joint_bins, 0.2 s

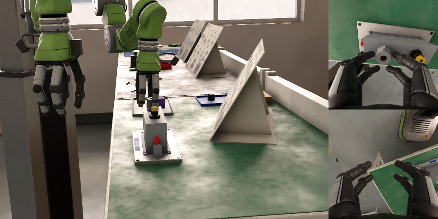R joints 49 -36 95 52 123 144 -23, 317 -471 207, 0 1 -100, -11 99 1, 52, tips 18 -34 147, 18 34 146, -18 34 147, -18 -33 146. L joints -46 -12 44 82 68 -152 -127, 331 -83 125, -6 -4 -100, 53 -85 0, 39, tips 19 28 146, 18 -27 146, -18 -15 143, -18 15 143. Torso joints 789. Base. Camera 843 -1201 412, -37 90 -24, 93 37 -3

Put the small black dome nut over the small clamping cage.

128 128 128 128 128 128 128 105 128 128 128 128 128 128 128 128 128 128 128 128 128 123 144 122 138 117 139 81 128 127 128 128 129 128 128 125 129 128 131 129 128 128 128 128
